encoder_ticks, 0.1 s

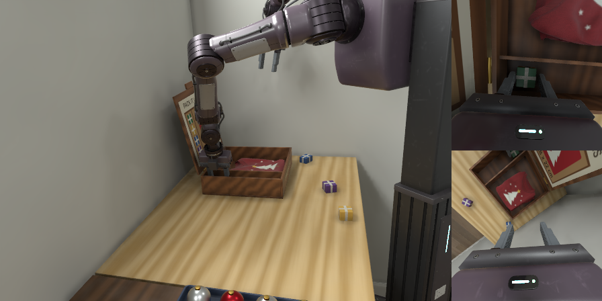R joints 117 2 -112 69 -69 29 -126, 574 43 421, 12 13 -98, 95 26 15, 56. L joints 73 52 -120 77 -29 3 73, 506 326 44, 20 -19 -96, -70 -71 0, 49. Torso joints 850. Base. Camera -635 876 604, 84 -43 -33, -48 -88 -8
3377,2073,773,2835,1258,2374,616,56,2876,2641,678,2920,1713,2085,2877,49,850,0,0,2048

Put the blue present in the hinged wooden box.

3377,2074,773,2836,1258,2374,616,56,2925,2687,692,2993,1659,2066,2880,49,850,0,0,2048
